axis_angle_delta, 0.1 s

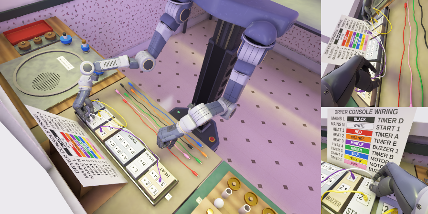R 670 -190 70, -2 58 -81, 100 7 2, 1, tips 15 35 124, 16 58 126, 7 45 63, -10 43 56, -22 41 51. L 518 171 93, 20 16 -97, -64 77 0, 12, tips 15 -29 124, 16 -67 126, 6 -44 74, -10 -40 66, -21 -39 60. Base. Camera 883 437 920, -47 -41 -78, -71 70 7

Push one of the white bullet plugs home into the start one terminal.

right position: -0.1 0.1 0.0; rotation: -0.57 0.73 0.38 0.2; gripper: 0.6; thumb: 0.0 -0.4 0.0; index: 0.0 0.3 0.0; middle: 0.0 0.0 0.0; ring: 0.0 0.0 0.0; little: 0.0 0.0 0.1
left position: 0.0 0.0 0.0; gripper: 1.2; thumb: 0.0 0.0 0.0; index: 0.0 0.0 0.0; middle: 0.0 0.0 -0.1; ring: 0.0 0.0 0.0; little: 0.0 0.0 0.0
base: 0.0 0.0 0.0
